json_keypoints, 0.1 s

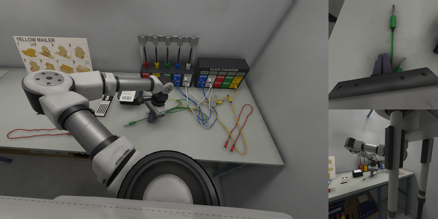R 580 102 15, -27 33 -90, 78 63 0, 2. Base. Head 4 54. Camera 243 5 585, 59 4 -81, 6 -100 0
{"arm": {"points": [612.5, 62.3, 123.5, 571.2, 95.2, 15.2, 588.5, 109.1, 15.1]}, "base": [0.0, 0.0, 0.000], "head": [0.063, 0.944]}

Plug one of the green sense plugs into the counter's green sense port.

{"arm": {"points": [606.7, 57.4, 123.5, 564.9, 89.2, 15.2, 579.9, 102.4, 15.1]}, "base": [0.1, 0.0, 0.000], "head": [0.060, 0.942]}
